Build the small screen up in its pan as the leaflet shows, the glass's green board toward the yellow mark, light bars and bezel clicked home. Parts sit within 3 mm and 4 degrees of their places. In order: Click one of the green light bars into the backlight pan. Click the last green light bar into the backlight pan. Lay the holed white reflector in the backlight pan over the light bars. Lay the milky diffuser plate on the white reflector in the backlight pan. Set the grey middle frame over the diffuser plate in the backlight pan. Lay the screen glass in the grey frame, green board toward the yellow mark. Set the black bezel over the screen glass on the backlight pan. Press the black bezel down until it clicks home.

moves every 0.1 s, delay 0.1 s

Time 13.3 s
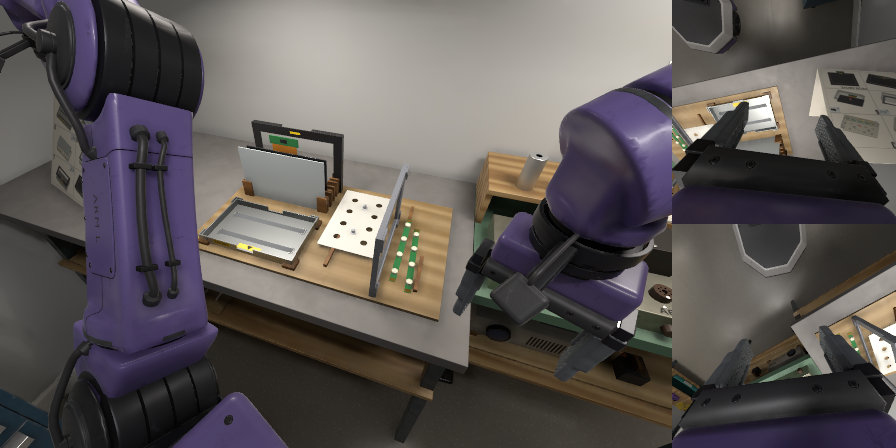C542 R549576290500600500426500567094e600532224 L403562375500600500426500567094e462517317

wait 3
R500501500e502497501 Le502495501
Re503495502 L500501500e504492502
Re504493502 Le505489503
Re505492502 Le506487504
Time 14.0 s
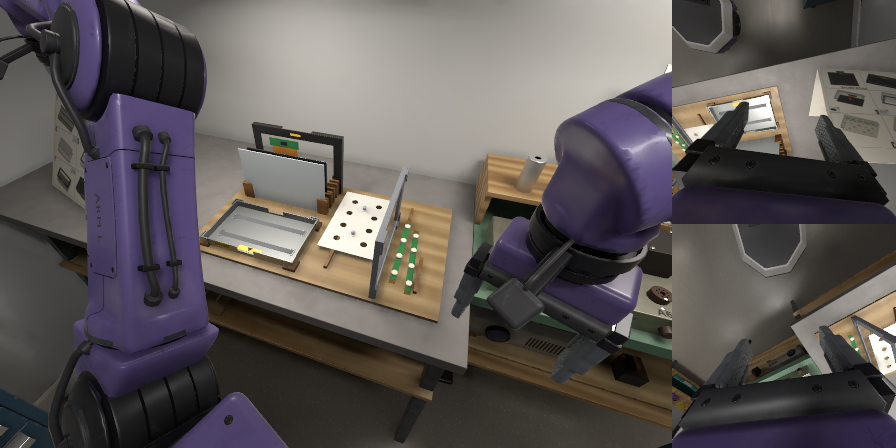C542 R549578290500600500426500567094e601533225 L403564376500600500426500567094e462518317

Re505490503 Le506485504
Re506489503 Le506483505
Re506488503 Le506482505
Re506487504 Le506481506
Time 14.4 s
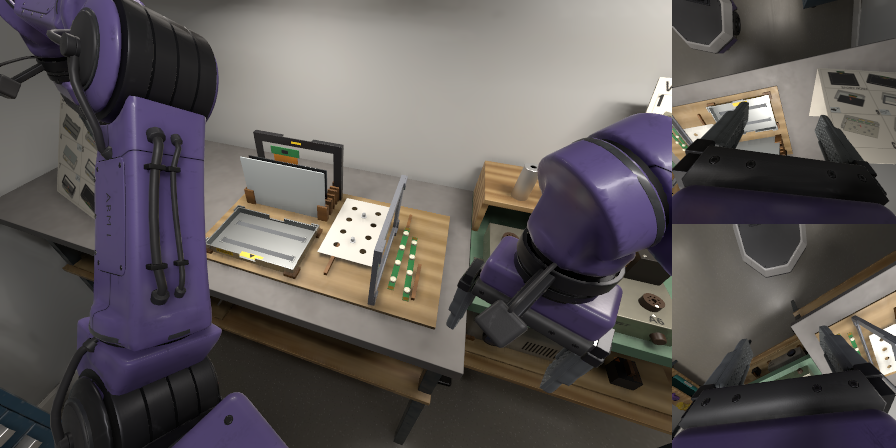C542 R549584290500600500426500567094e602536226 L403571376500600500426500567094e464520318

Re506486504 Le506480506
Re506486504 Le506480507
Re506486504 Le505480507
Re505486504 Le505480507
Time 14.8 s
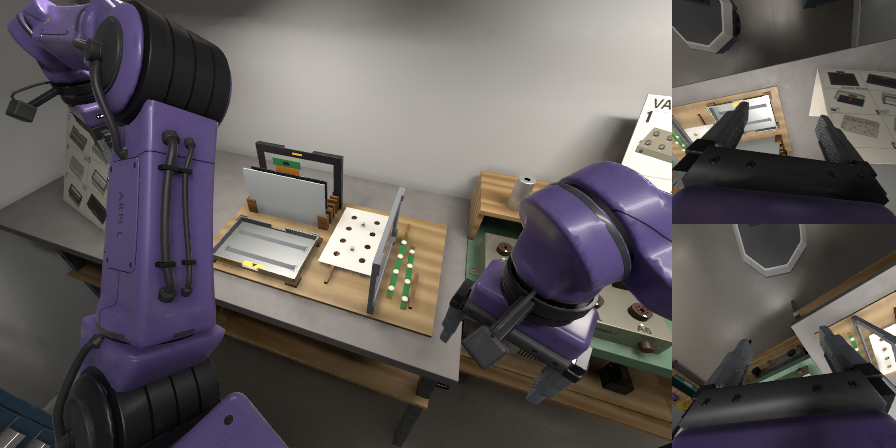C542 R549593290500600500426500567094e604540227 L403579376500600500426500567094e466522320

Re505486504 Le504480507
Re505486504 Le504480507
Re504485504 Le503480507
Re504485504 Le503480507
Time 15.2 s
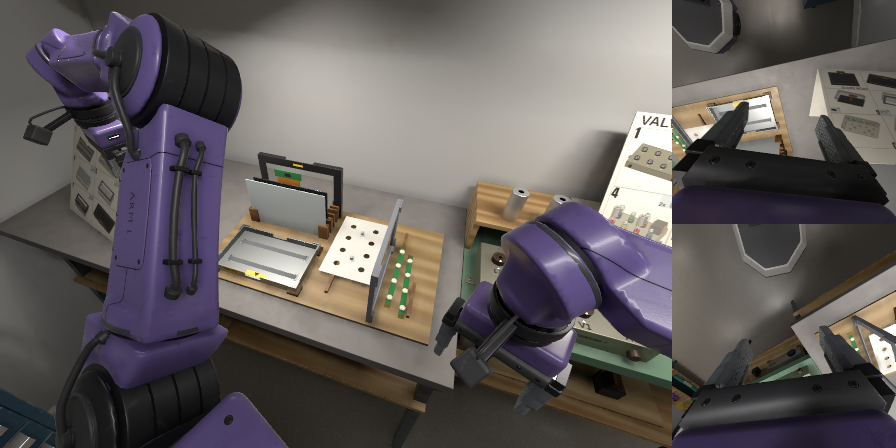C542 R549602290500600500426500567094e606544228 L402589376500600500426500567094e467524323

Re504486504 Le502481507
Re503488504 Le502483506
Re503490503 L500499499e501486505
R500499499e502491502 Le501489504
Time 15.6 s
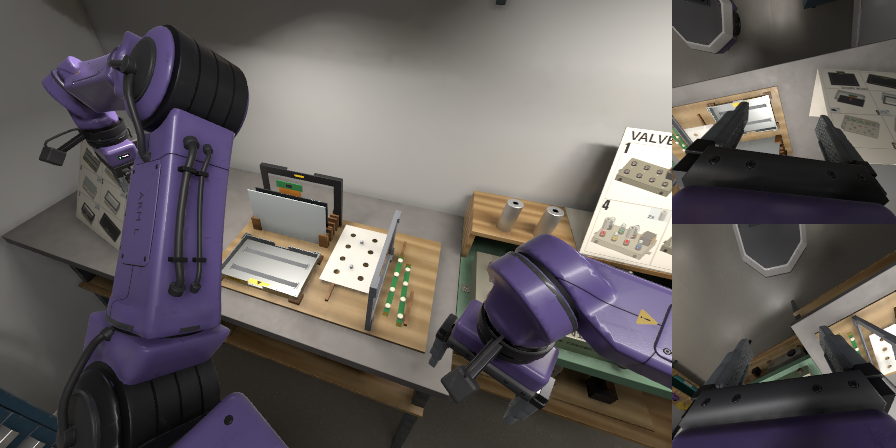C542 R549611290500600500426500567094e607548230 L402597376500600500426500567094e468526325

Re501493502 Le501491503
L500499500
R500499500e501496501 Le500495502
hold
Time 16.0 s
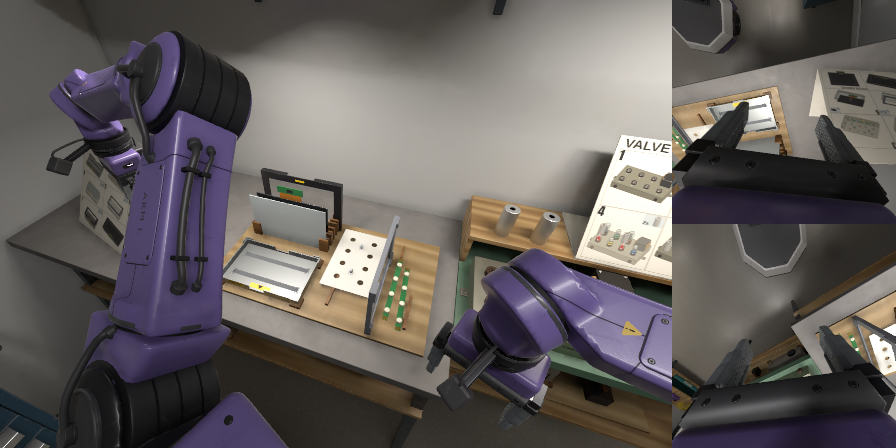C542 R549614290500600500426500567094e608550231 L402601375500600500426500567094e468527326

hold
hold
hold
B501500502
B508500513
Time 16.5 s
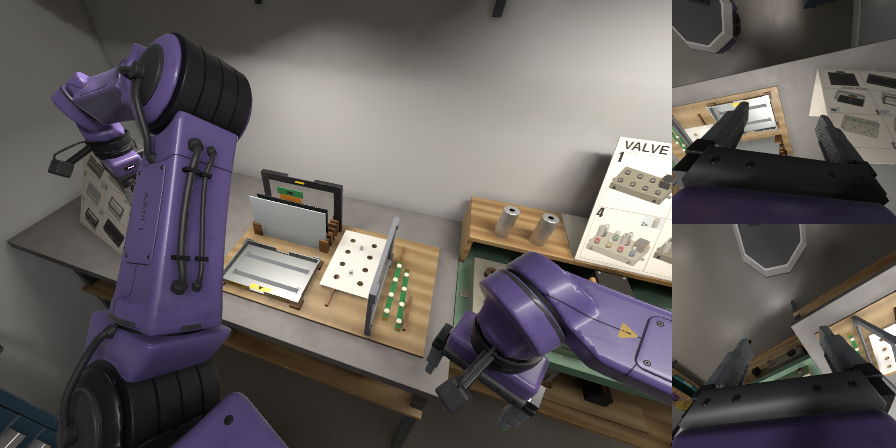C542 R549615290500600500426500567094e608550231 L402602376500600500426500567094e468527327

B520501530
L500500501 B532501547
B540502558
L501502504 B544502564
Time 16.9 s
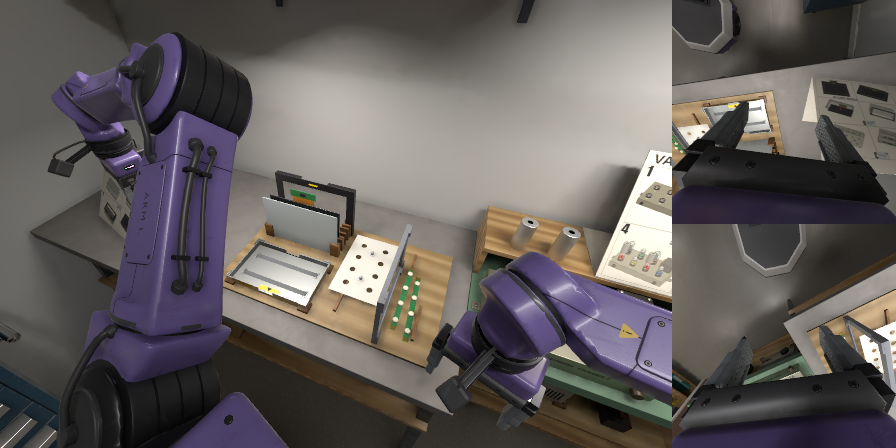C542 R550615291500600501426500567094e609550233 L403601376500600501426500567094e469527329

R500500503 B543503564
B538502557
B530501544
B519501526
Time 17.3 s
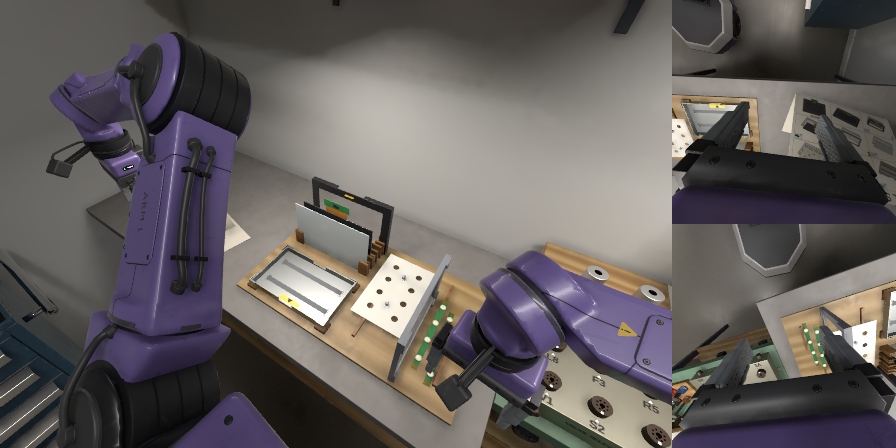C542 R549615290500600500426500567094e608550234 L402602375500600500426500567094e466527327

R500499497 L501498498 B507500511
R501499496 L502498498
hold
hold
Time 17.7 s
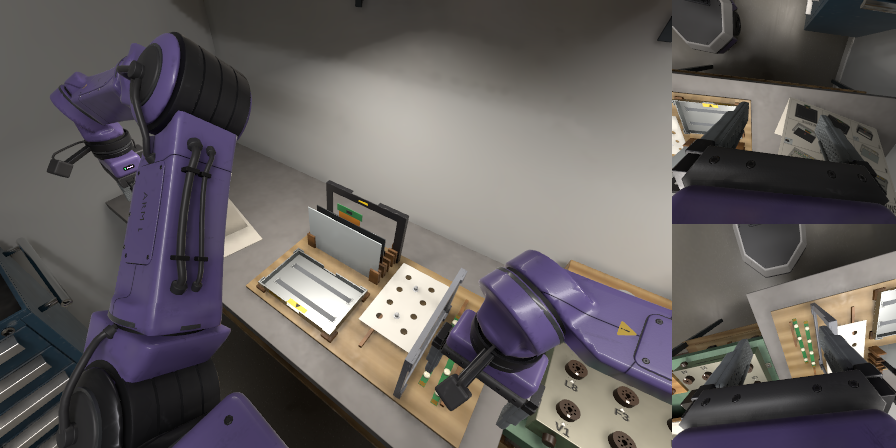C542 R549615290500600500426500567094e608550230 L402602375500600500426500567094e468527326

hold
hold
hold
hold
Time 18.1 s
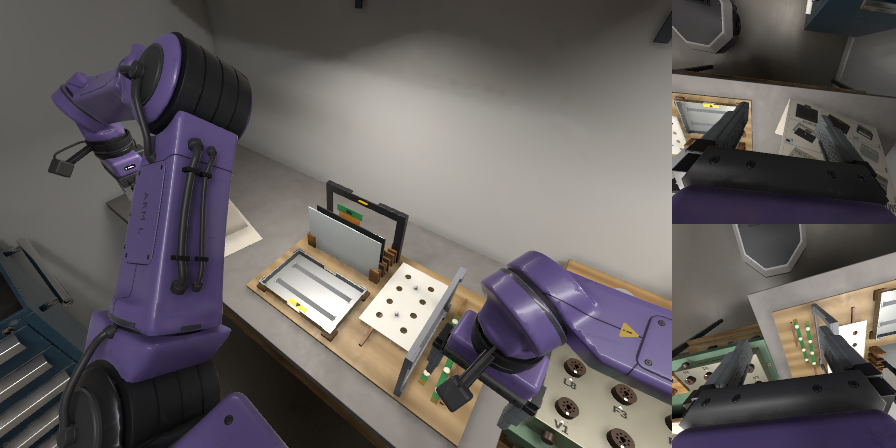C542 R550615290500600500426500567094e608550231 L403602376500600500426500567094e468527327

hold
R509500493500502500500 L505502498497502499460
R519500487500505500500 L512505497492504498460
R535501477500509500500 L524511494484508496460
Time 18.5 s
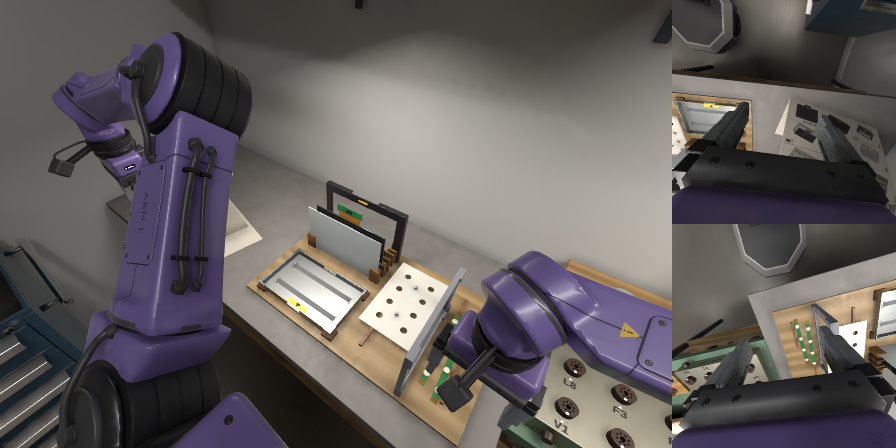C542 R550615290500600500426500567094e609550230 L403602376500600499426501567079e468527327

R547501469500513500500 L537514490476512493474
R555501463500515500500 L549516486470517490500e501517513
R558501460500516500500 L557514483466521487500e501518514
R558501460499516500500 L562512481466525485500e503517512
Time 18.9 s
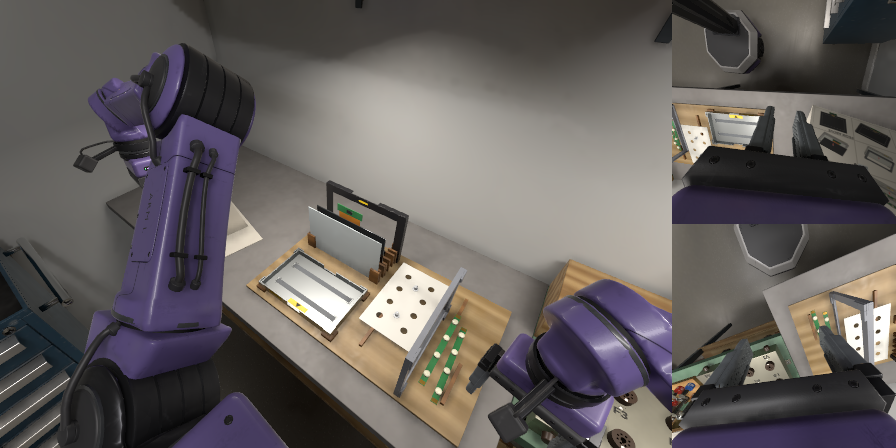C542 R561615282500600500433500575094e617551216 L411606373505598480433518572028e468530329

R558501460499516500500 L564508480467527483500e505513509
R558501460499516499500 L567504478470529480500e508509505
R558501460499516499500 L568499476472531479500e512506502
R558501460499515499500 L569496474475532477500e516502498
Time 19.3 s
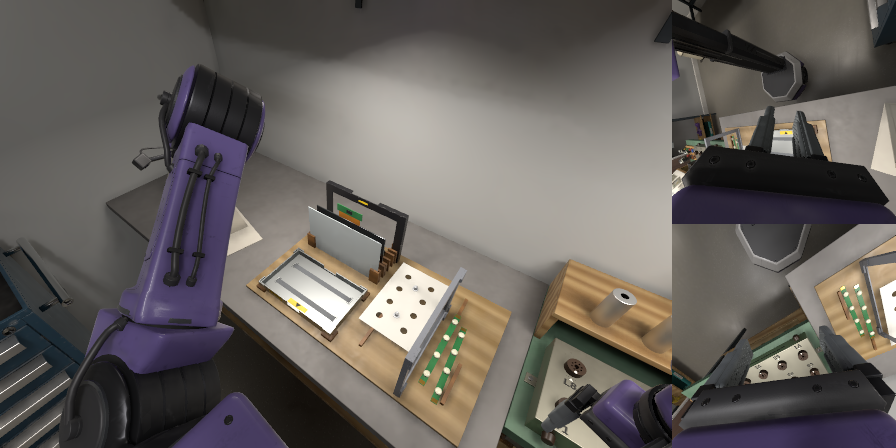C542 R583616267499600500450499587094e622554193 L435610366509578438466560572028e470535333

R558501460499515500500 L568493473478533476500e519499495
R555501462499515500500 L564491473481532477500e521495492
R551501465500514499500 L560491474483531478500e521493489
R540500472500511499500 L559489473485531478500e523492487
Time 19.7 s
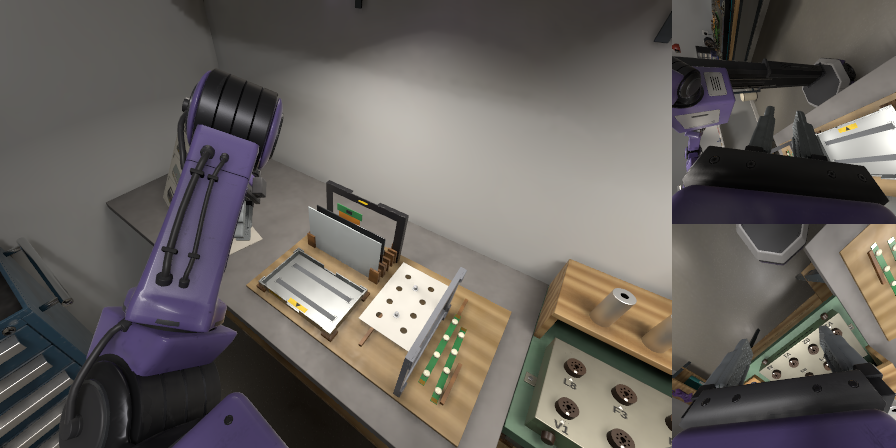C542 R603616254499600500467499594094e621559172 L458608358498557418510581557028e476535332

R528500481499508499500 L559489472485533477500e524491484
R516500490 L560488471486535476500e525490481
R507500496 L560488471486537476500e525489480
L559488471487537476500e525490479
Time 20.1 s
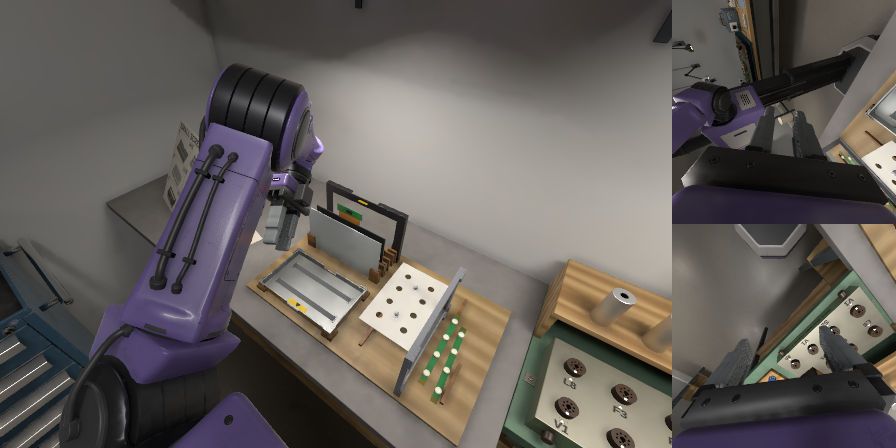C542 R614616247500600500477500597094e619563163 L477604349479546414549581531028e485532327

L557489471487538476500e524491478
R500500499 L555490471487538477500e523493478
L554491472487538478500e521495479
L553493474487538479500e520497481
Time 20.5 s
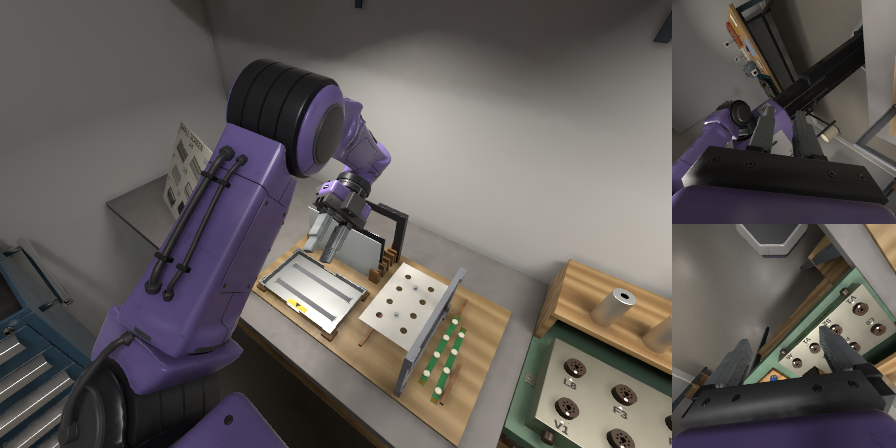C542 R614616247500600499477500597094e619563163 L497601339453542423575565490028e493529319

L551495476487538479500e519499483
L550498478487539479500
L549500479486539480500
L549504480486539480500
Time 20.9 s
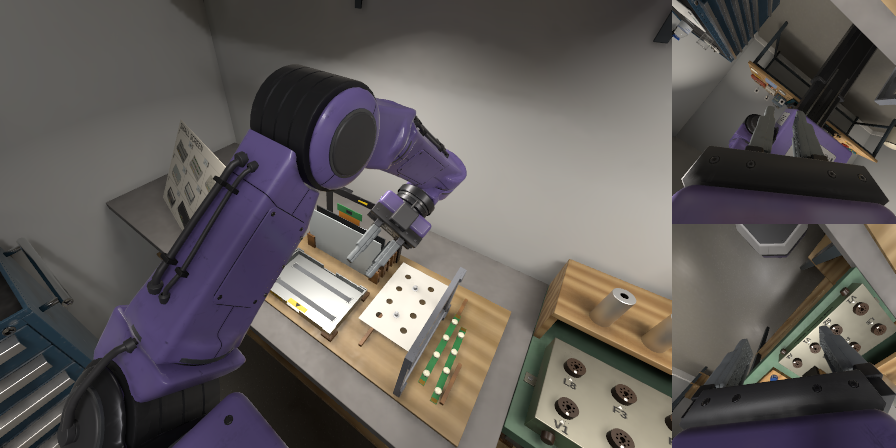C542 R614616247500600500477500597094e619563163 L512599332435546440576545452028e500529313

L548507482487539481500
L546511484487538481500
L544515487488537481500
L541519489488536481500
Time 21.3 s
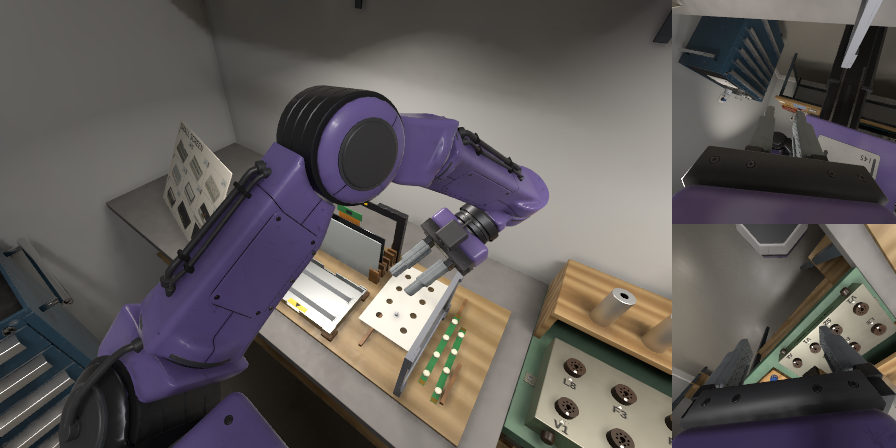C542 R614616247500600500477500597094e619563163 L531601325423556469547516413028e505532312

L539522491489535481500
L538528493490535480500
L539534495491536478500
L538541498492537476500
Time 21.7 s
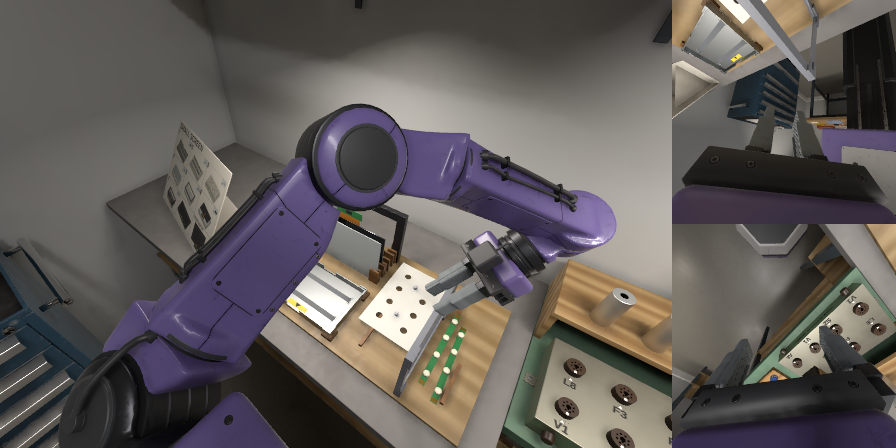C542 R614616247500600500477500597094e619563163 L545608321429570492508497400028e507539316

L537546500494537475500
L534550503496535474500
L531552505498532473500
L524554507499527476500
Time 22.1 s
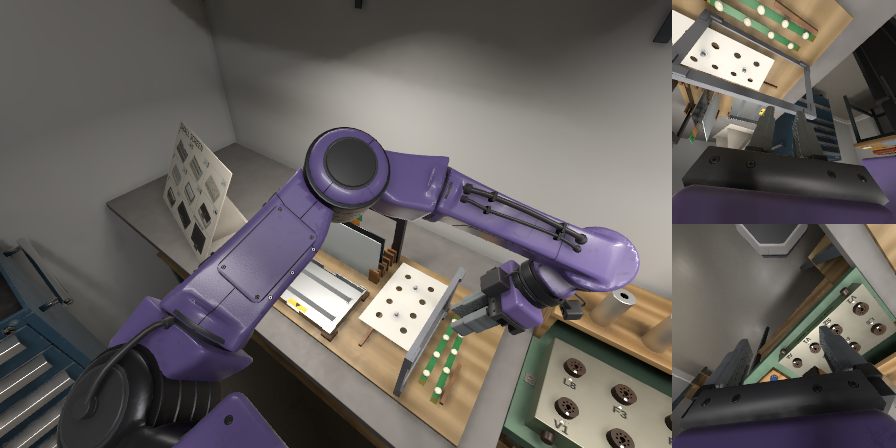C542 R614616247500600500477500597094e619563163 L557622320451586512464493407028e505550325

L517557509499521480500
L506559511500514487500
L497560512500507492500
L491557512
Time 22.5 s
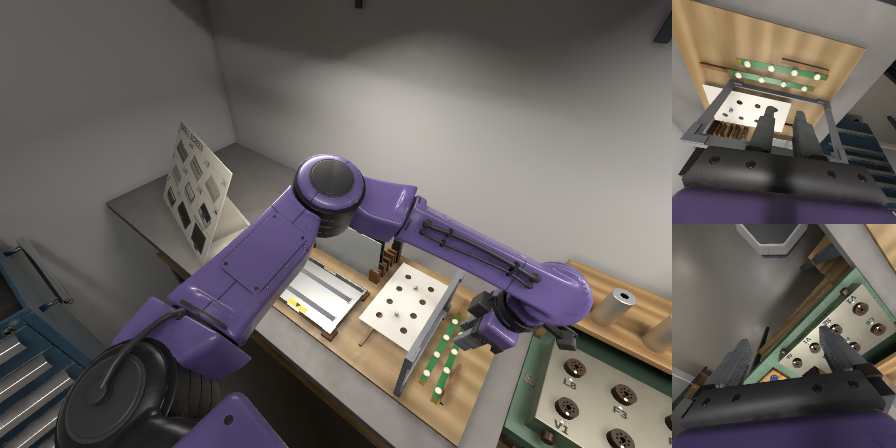C542 R614616247500600500477500597094e619563163 L565641323478595521440503420028e500564334

L489551511e493531507
L491538508
L494526506500500500500
L496515503
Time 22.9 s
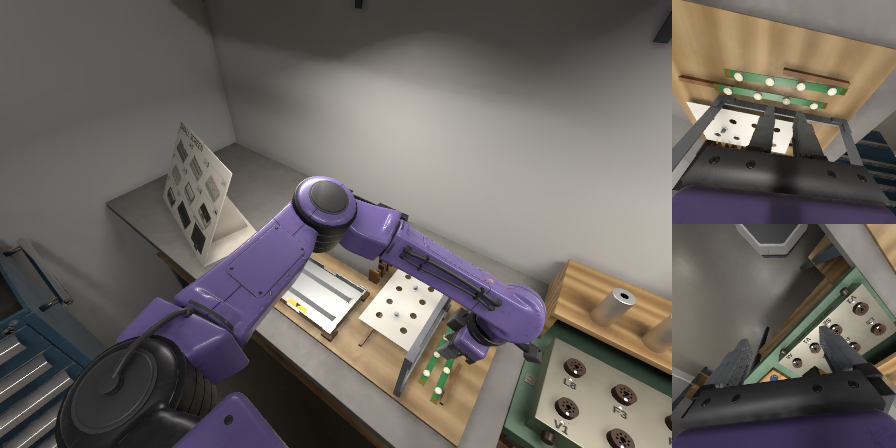C542 R614616247500600500477500597094e619563163 L562657326481596521438505421028e497574336

L498508502
hold
hold
hold
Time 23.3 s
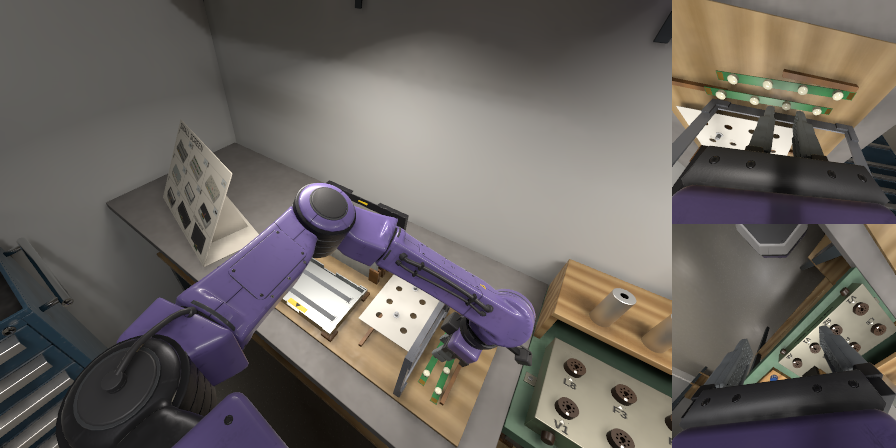C542 R614616247500600500477500597094e619563163 L561662328481596521438505421028e497576336

L497508501500500499500
L495515501499500499500
L495518502
L496516503
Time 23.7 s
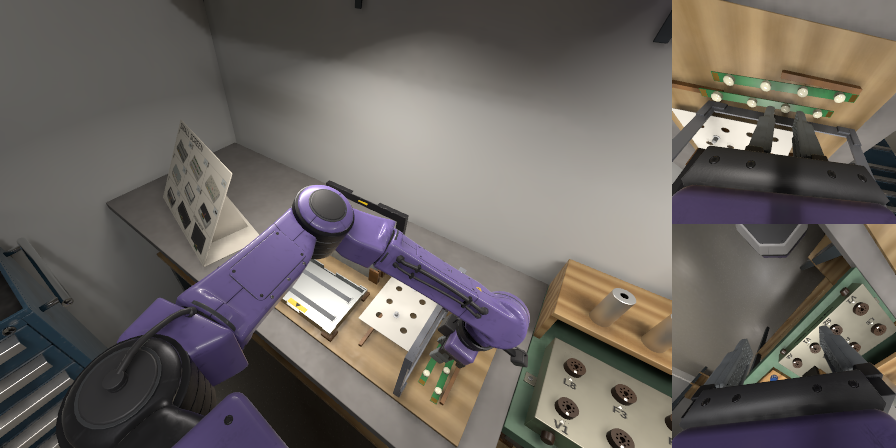C542 R614616247500600500477500597094e619563163 L560665328482596521438505421028e496577337

L497512503
hold
L499503500
L500501500
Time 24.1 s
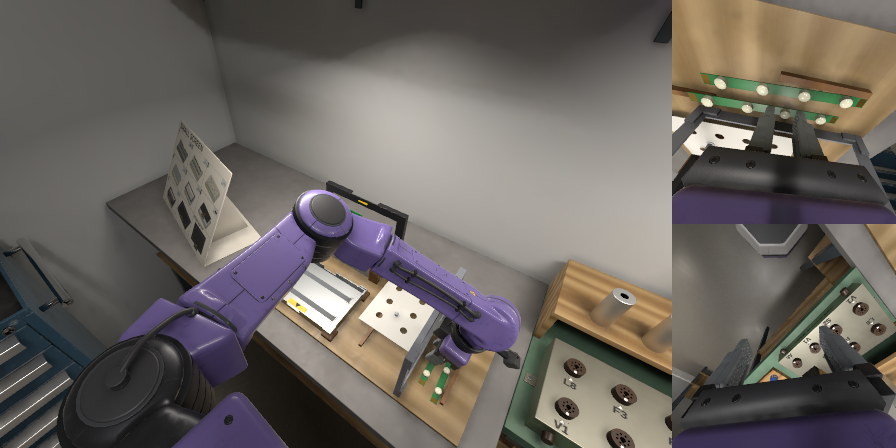C542 R614616247500600500477500597094e619563163 L559669329482596521438505421028e496579337

hold
L500500500500500499472
hold
hold
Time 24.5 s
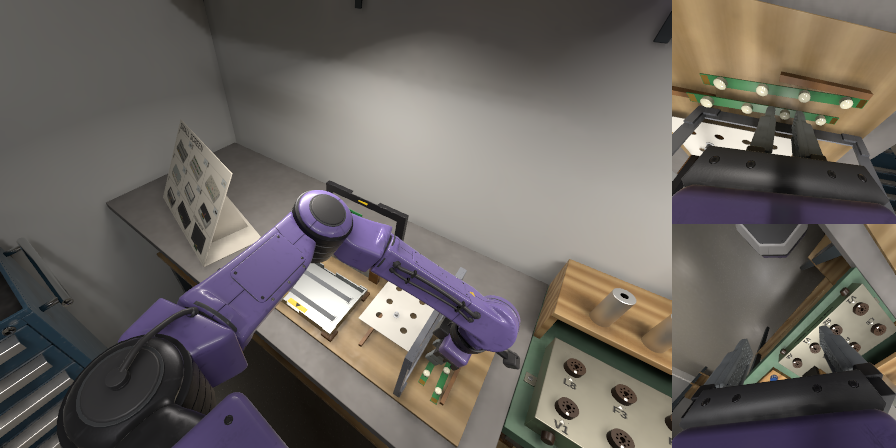C542 R614616247500600500477500597094e619563163 L559669329482596520438505421013e496579337

hold
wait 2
L502491499
L505481497e501493500
L508466494
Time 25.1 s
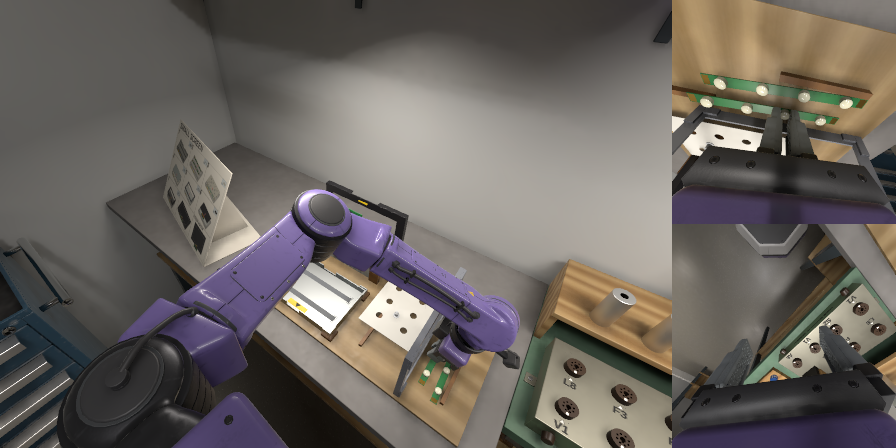C542 R614616247500600500477500597094e619563163 L559669329483596520438506421012e496579337

L510456491
L512444489
L513437488e506466494
L511433490500497500500e502464494
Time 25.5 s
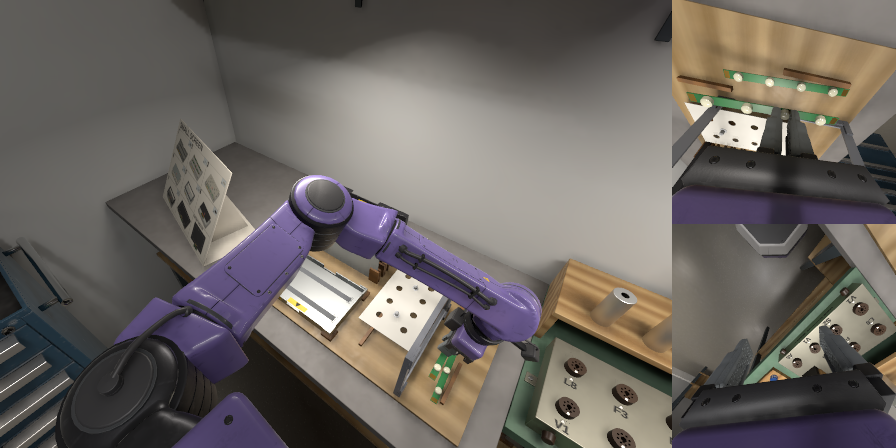C542 R614616247500600500477500597094e619563163 L562655326483596521438506421012e496571336

L505432493500493498500e496464496
L492435500500484496500
L478440508499477494500
L460454517498471494500
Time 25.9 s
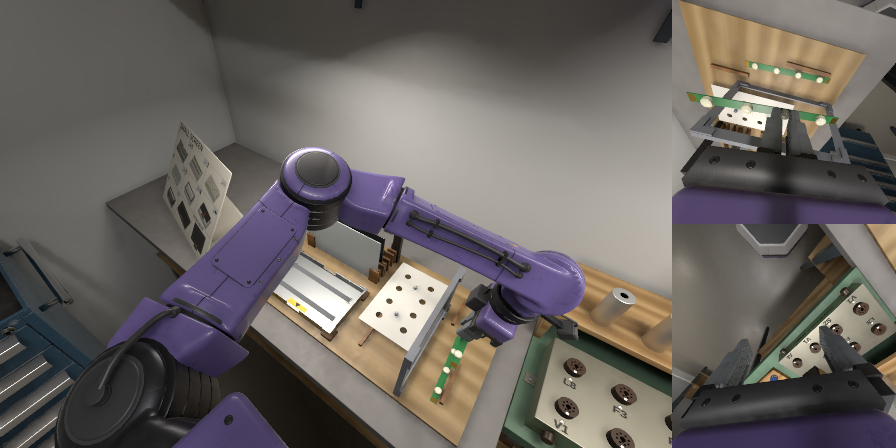C542 R614616247500600500477500597094e619563163 L565635324483597520442507419012e495559335

L445469525495468495500
L436486530494467497500e431492516
L433498532493468499500e429503514
L432509532493470501500
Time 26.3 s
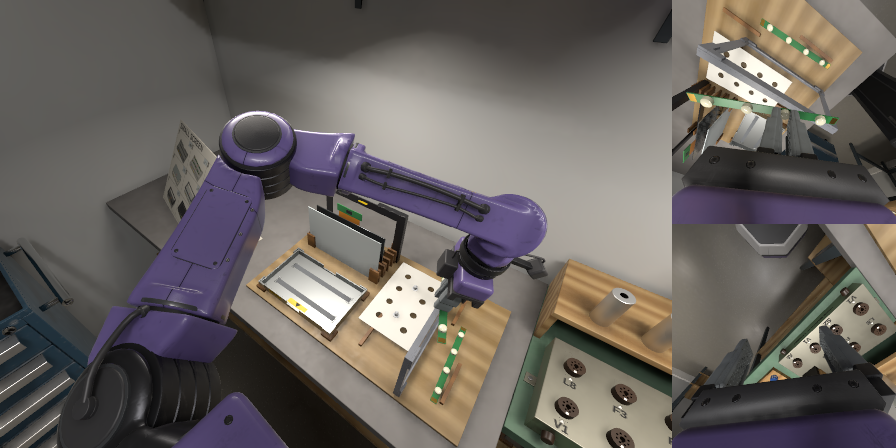C542 R614616247500600500477500597094e619563163 L549620331485598510477507403012e476550340

L433516532493471502500
L434523531493471503500
L435527531494472504500
L437533531494472504500
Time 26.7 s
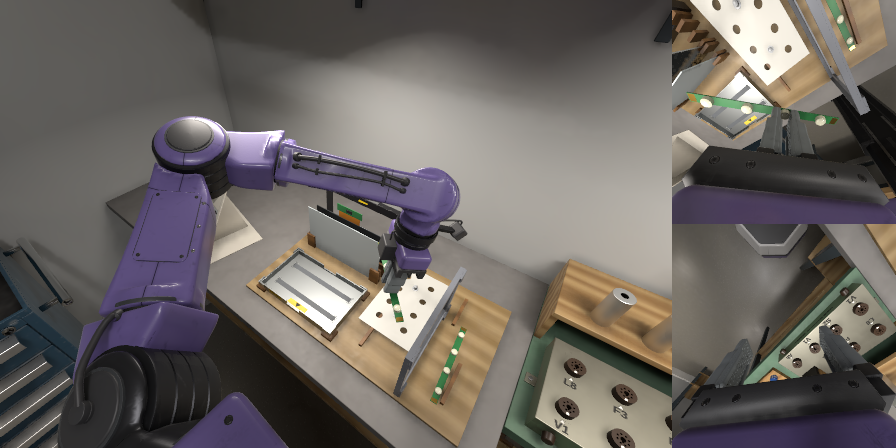C542 R614616247500600500477500597094e619563163 L527623341483599497511499401012e453554342

L439537530495472505500
L442541529497471505500e459529493
L444545528498470505500e465527492
L448550525500469505500e471525492
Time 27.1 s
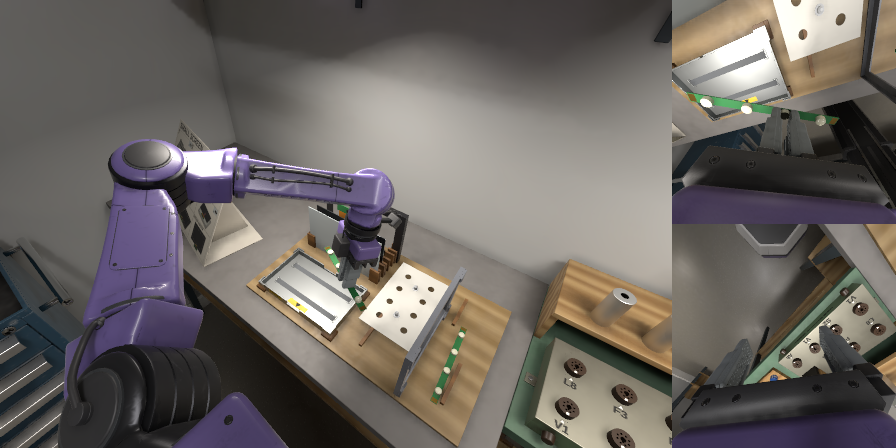C542 R614616246500600500477500597094e619563163 L506635351482597485543494410012e437562340

L454552523501470505500e479519493
L464551518502474505500e487518496
L475547513503479504500e496512499
L486540507503487502500e502511502
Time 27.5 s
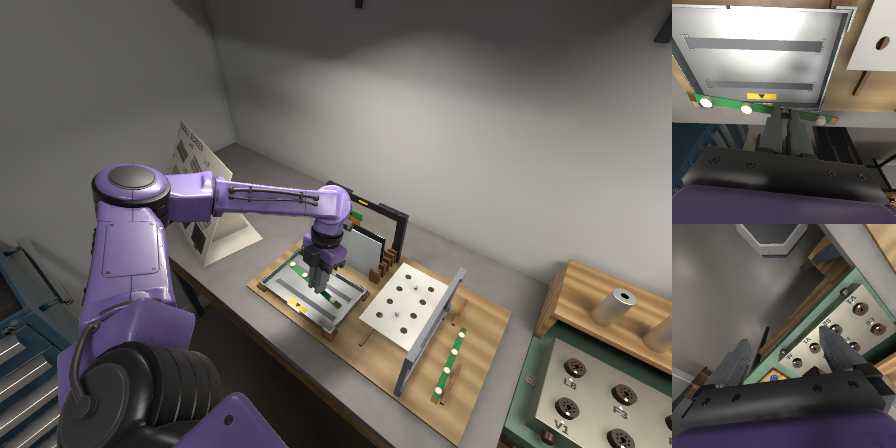C542 R614616246500600500477500597094e619563163 L491652359483596478571497430012e429569338

L494532503
L499523500501498500500
L500514500
L500508500
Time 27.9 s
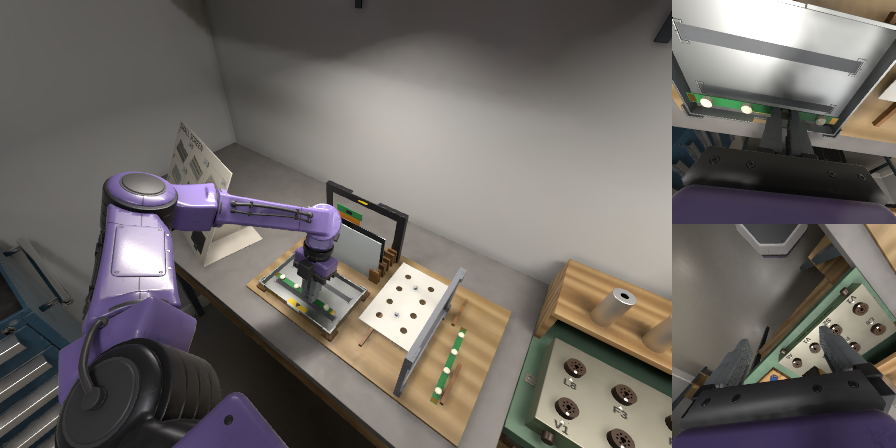C542 R614616247500600500477500597094e619563163 L487664361483596478579500439012e430572339

L500505500
L500503500
hold
hold
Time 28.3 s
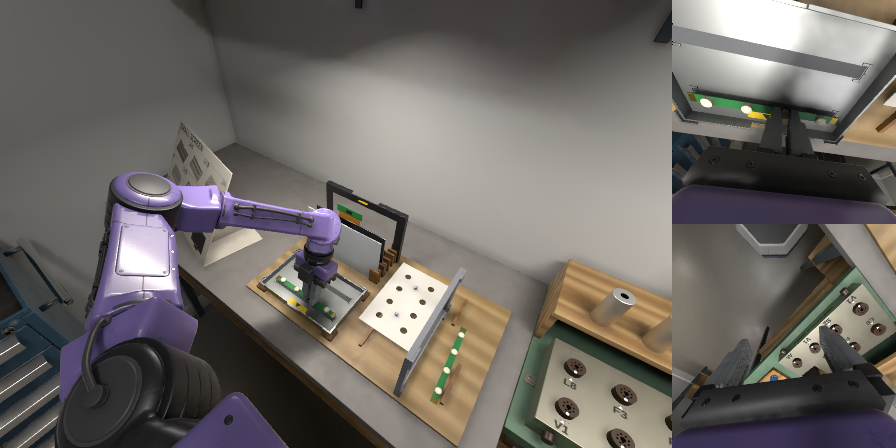C542 R614616247500600500477500597094e619563163 L487666361483596478579500439012e431573339

hold
L500502499
L499505499499500501500
L499507499
L499508499
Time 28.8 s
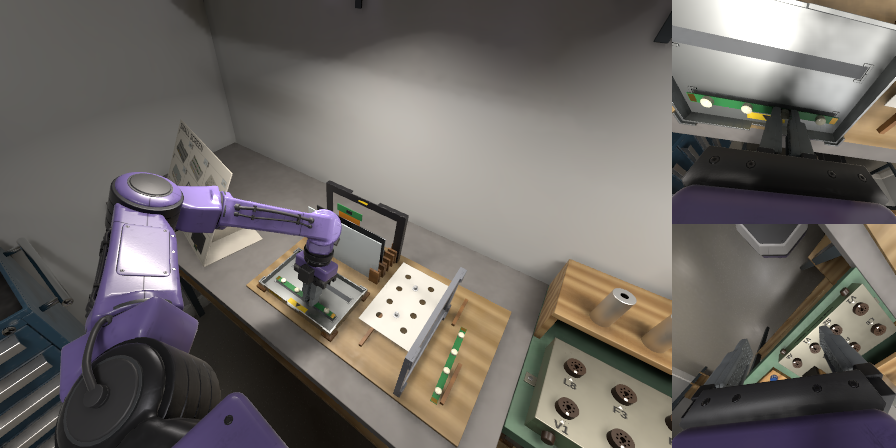C542 R614616247500600500477500597094e619563163 L487667361483596478579500439012e431573339

L500510499
L499511499
L499511499
L499513499
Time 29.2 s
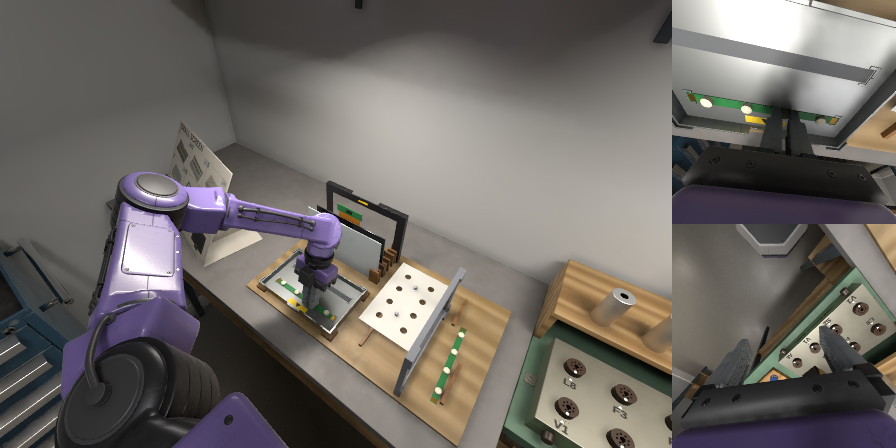C542 R614616247500600500477500597094e619563163 L487669361483596478579500439012e433573340

L499514499
L499513499
L499509499
L499505499
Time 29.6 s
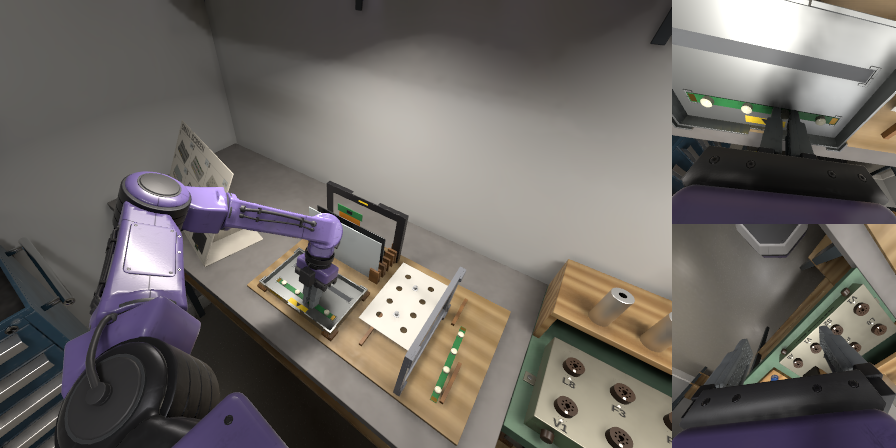C542 R614617247500600500477500597094e619564164 L487669362482596478579501439011e434573342

L500502500
L500499500
L500497500
L500496500
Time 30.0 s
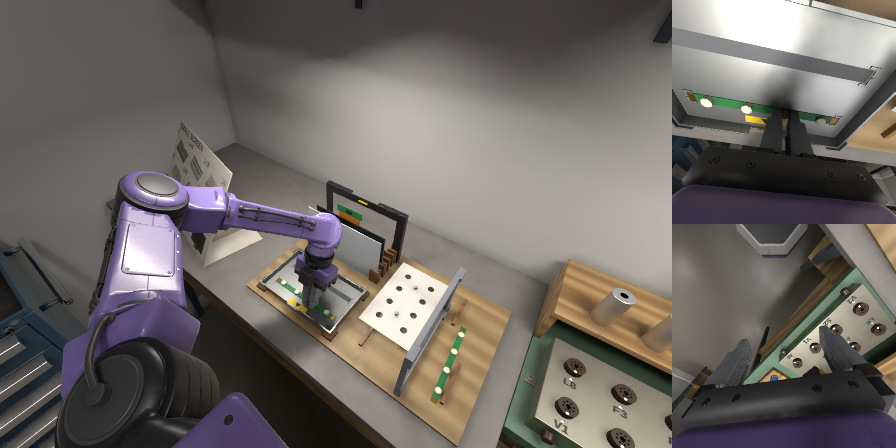C542 R614616247500600500477500597094e619563163 L487669361482596478579500439011e433573340

hold
hold
hold
hold
